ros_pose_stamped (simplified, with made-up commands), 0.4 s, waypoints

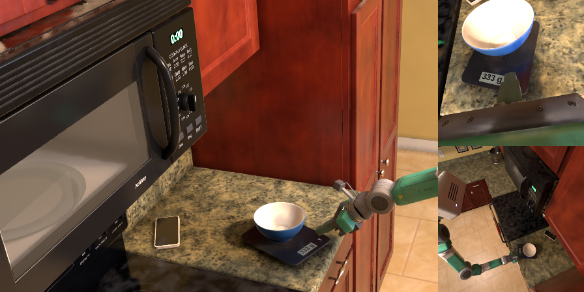R 495 -228 55, 77 2 -64, 2 -100 0, 0. Camera 16 1185 1109, 43 -78 -45, -89 -44 -10
pose: {position: {x: 0.4947, y: -0.2282, z: 0.0548}, orientation: {x: -0.906, y: -0.009, z: -0.423, w: 0.006}}
gripper: {position: 0.0000}

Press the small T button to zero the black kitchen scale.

pose: {position: {x: 0.4978, y: -0.2292, z: 0.0302}, orientation: {x: -0.907, y: -0.009, z: -0.421, w: 0.004}}
gripper: {position: 0.0004}
